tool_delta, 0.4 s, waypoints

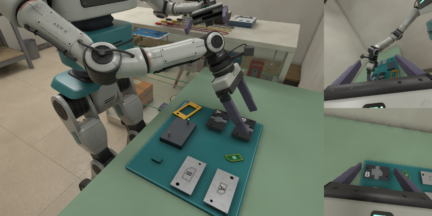R 269 398 486, 51 80 -31, -52 0 -86, 120. L 158 187 774, -24 7 -97, -90 34 25, 128. Base. Camera 457, 0 59 81, 100 1 0

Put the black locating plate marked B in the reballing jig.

R483500523501500499500 L500500500 B500500500
